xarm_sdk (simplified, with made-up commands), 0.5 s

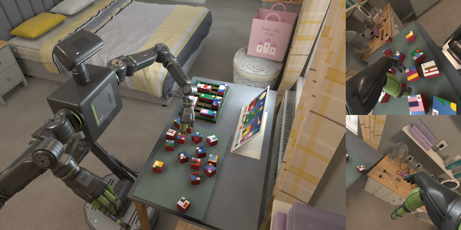R 352 -410 1177, 0 -1 -100, 100 0 0, 96, tips 15 -12 123, 21 106 124, 4 106 125, -13 107 122, -28 104 102. L 390 259 852, 0 0 -100, -19 98 0, 55, tips 15 -12 125, 24 -82 126, 6 -82 125, -10 -40 66, -22 -39 60. Base. Camera 739 -706 1909, -29 67 -68, 93 36 -4
right.set_servo_cartesian([351.5, -409.8, 1176.7, 179.8, 0.3, 90.0])
right.set_gripper_position(850)
right.move_thumb(15.0, -12.0, 123.1)
right.move_index(21.1, 105.6, 124.2)
right.move_middle(4.0, 106.3, 125.3)
right.move_ring(-12.5, 106.7, 121.6)
right.move_little(-28.1, 104.4, 102.2)
left.set_servo_cartesian([390.1, 258.8, 851.7, 179.8, 0.2, -169.1])
left.set_gripper_position(486)
left.move_thumb(14.7, -11.6, 124.6)
left.move_index(23.8, -81.5, 125.7)
left.move_middle(6.2, -81.6, 125.5)
left.move_ring(-9.8, -40.5, 65.9)
left.move_little(-21.5, -38.8, 59.7)
base.move(0.0, 0.0, 0.0)

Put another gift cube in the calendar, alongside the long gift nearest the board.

right.set_servo_cartesian([351.8, -410.0, 1176.5, 179.8, 0.3, 90.0])
right.move_thumb(14.9, -12.0, 123.1)
left.set_servo_cartesian([381.5, 233.4, 843.6, 180.0, 0.1, -175.7])
left.set_gripper_position(487)
left.move_thumb(14.7, -11.5, 124.6)
left.move_index(23.8, -81.7, 125.7)
left.move_middle(6.1, -81.5, 125.5)
left.move_ring(-9.8, -40.5, 66.1)
left.move_little(-21.4, -38.8, 59.7)
base.move(0.0, 0.2, 0.0)
